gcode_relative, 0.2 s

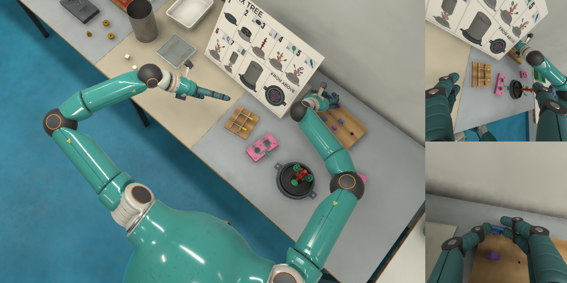R 787 -148 52, 76 -31 -57, -18 -94 27, 15, tips 0 -16 145, 12 15 145, -12 17 147. L 519 210 200, 39 -68 -62, -14 -71 69, 126, tips 0 73 146, 12 -71 147, -12 -72 147. Base. Camera 67 -38 1236, 28 16 -95, 46 -89 -1

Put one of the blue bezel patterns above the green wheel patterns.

T1 G91 G1 X0.0 Y0.0 Z0.0 A0.0 B0.0 C0.0 S0.4
